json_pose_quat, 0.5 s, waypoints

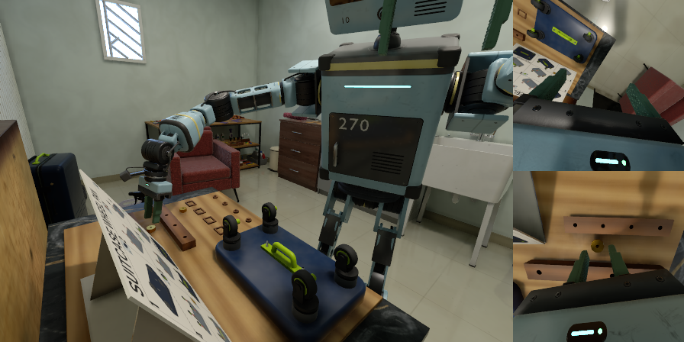R 552 -515 60, 20 -2 -98, -6 -100 1, 36. L 485 117 513, 0 0 -100, 0 100 0, 110. Base. Camera 927 125 439, -79 -53 -31, -56 83 3
{"right": {"position": [0.552, -0.515, 0.060], "rotation": [0.006, 0.994, -0.027, 0.101], "gripper": 0.036}, "left": {"position": [0.485, 0.117, 0.513], "rotation": [0.001, -0.001, 1.000, -0.001], "gripper": 0.110}, "base": [0.000, 0.000, 0.000]}

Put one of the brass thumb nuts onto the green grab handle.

{"right": {"position": [0.559, -0.514, 0.030], "rotation": [0.003, 0.994, -0.028, 0.105]}, "left": {"position": [0.484, 0.117, 0.513]}}
